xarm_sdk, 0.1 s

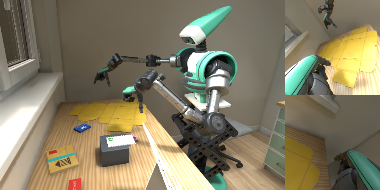R 677 -240 163, 6 -2 -100, 94 -32 6, 72, tips 15 -12 123, 15 106 124, 6 44 74, -10 40 66, -21 39 60. L 472 225 176, 1 -20 -98, -56 81 -17, 72, tips 15 12 123, 15 -106 124, 6 -43 74, -10 -40 66, -21 -39 60. Base. Camera 537 1041 495, -12 -94 -31, -99 11 5
right.set_servo_cartesian([676.8, -240.2, 163.3, 176.4, 0.1, 71.2])
right.set_gripper_position(637)
right.move_thumb(15.1, -12.3, 123.0)
right.move_index(15.4, 105.6, 123.8)
right.move_middle(6.1, 43.7, 74.1)
right.move_ring(-9.7, 39.9, 66.2)
right.move_little(-21.5, 39.0, 59.9)
left.set_servo_cartesian([472.1, 224.6, 175.9, -169.9, -6.2, -146.2])
left.set_gripper_position(635)
left.move_thumb(15.1, 12.3, 123.0)
left.move_index(15.4, -105.6, 123.7)
left.move_middle(6.0, -43.3, 74.0)
left.move_ring(-9.7, -39.8, 66.1)
left.move_little(-21.4, -39.1, 59.9)
base.move(0.0, 0.0, 0.0)

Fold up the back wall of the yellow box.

right.set_servo_cartesian([676.8, -240.2, 163.8, 176.4, 0.1, 71.2])
right.set_gripper_position(636)
right.move_thumb(14.9, -12.0, 123.1)
right.move_index(15.4, 105.7, 124.1)
right.move_middle(6.0, 43.4, 74.7)
right.move_ring(-9.8, 39.9, 66.1)
right.move_little(-21.3, 39.0, 59.9)
left.set_servo_cartesian([486.1, 152.0, 187.6, -166.6, -7.0, -154.7])
left.set_gripper_position(634)
left.move_thumb(15.0, 12.0, 123.1)
left.move_index(15.4, -105.7, 124.1)
left.move_middle(5.9, -43.1, 74.7)
left.move_ring(-9.8, -40.1, 66.1)
left.move_little(-21.3, -39.1, 59.9)
